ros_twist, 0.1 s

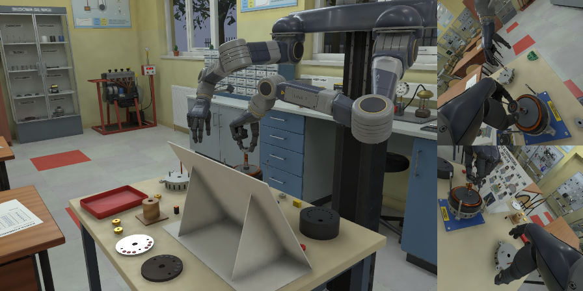R 384 -349 1011, 0 0 -100, 82 57 0, 93, tips 15 -7 124, 24 101 125, 6 101 126, -10 40 66, -22 39 59. L 378 -103 1019, 0 0 -100, -17 99 0, 15, tips 15 -26 124, 15 -67 125, 7 -45 63, -10 -43 56, -22 -42 51. Base. Camera 1115 777 1360, -56 -78 -28, -81 59 -3

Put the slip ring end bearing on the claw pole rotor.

right_twist: {linear: {x: 0.000, y: 0.000, z: 0.000}, angular: {x: 0.00, y: 0.00, z: 0.00}}
right_gripper: {position: 0.093}
right_thumb: {thumb_x: 0.000, thumb_y: 0.000, thumb_z: 0.000}
right_index: {index_x: 0.000, index_y: 0.000, index_z: 0.000}
right_middle: {middle_x: 0.000, middle_y: 0.000, middle_z: 0.000}
right_ring: {ring_x: 0.000, ring_y: 0.000, ring_z: 0.000}
right_little: {little_x: 0.000, little_y: 0.000, little_z: 0.000}
left_twist: {linear: {x: -0.010, y: -0.005, z: -0.018}, angular: {x: -0.07, y: 0.06, z: 0.01}}
left_gripper: {position: 0.000}
left_thumb: {thumb_x: 0.000, thumb_y: 0.000, thumb_z: 0.000}
left_index: {index_x: 0.000, index_y: 0.000, index_z: 0.000}
left_middle: {middle_x: 0.000, middle_y: 0.000, middle_z: 0.000}
left_ring: {ring_x: 0.000, ring_y: 0.000, ring_z: 0.000}
left_little: {little_x: 0.000, little_y: 0.000, little_z: 0.000}
cmd_vel: {linear: {x: 0.000, y: 0.000}, angular: {z: 0.00}}
